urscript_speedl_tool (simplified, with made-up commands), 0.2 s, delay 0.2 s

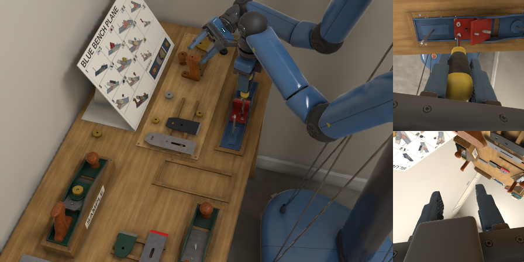R 2 1099 1144, -68 25 -69, 64 66 -39, 50. L 145 1079 995, 0 100 0, 48 0 88, 30. Base. Camera 1269, 0 80 60, 100 0 0

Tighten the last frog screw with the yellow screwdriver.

right: speedl(in_tool([0.000, 0.000, 0.000, 0.00, 0.00, 0.00]), a=5)
right: rq_move(121)
left: speedl(in_tool([-0.003, -0.003, -0.007, -0.01, 0.00, -2.15]), a=5)
left: rq_move(252)
set_base([0.000, 0.000, 0.00])
